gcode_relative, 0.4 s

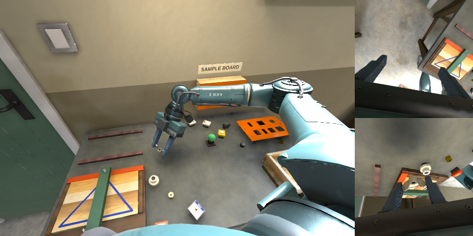R 418 -137 105, -18 53 -83, -95 -32 1, 47. L 458 349 288, 0 0 -100, 0 -100 0, 110. Base. Head -28 39. Camera 105 -41 507, 68 -37 -63, -48 -88 0

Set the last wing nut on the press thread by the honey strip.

T1 G91 G1 X22.4 Y89.9 Z-0.1 A0.1 B-0.1 C15.7 S36.9
